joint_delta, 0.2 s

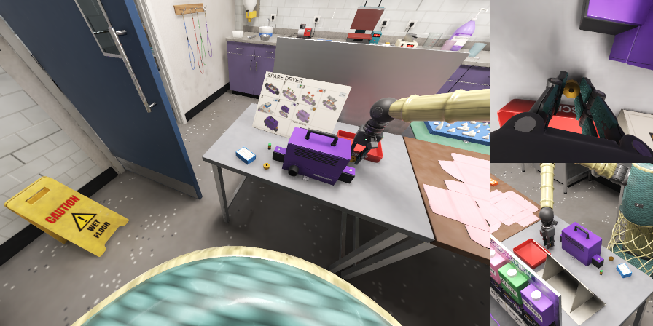R joints 133 45 28 100 -62 -60 -125, 747 -380 838, -1 0 -100, 40 92 0, 25. Torso joints 514. Base. Camera 129 14 1363, 68 13 -73, 18 -98 0

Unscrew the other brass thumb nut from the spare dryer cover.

R492498496501494512505491 B500500500
